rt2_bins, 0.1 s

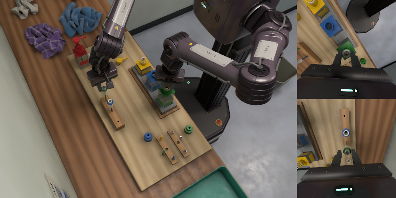R 608 -25 191, 2 -3 -100, 100 0 2, 32. L 377 105 197, -5 -6 -100, -77 63 0, 27. Base. Camera 770 558 1168, -26 -40 -88, -86 50 3

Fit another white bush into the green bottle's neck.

0 128 128 128 128 128 128 182 128 128 128 128 128 128 214 128 128 128
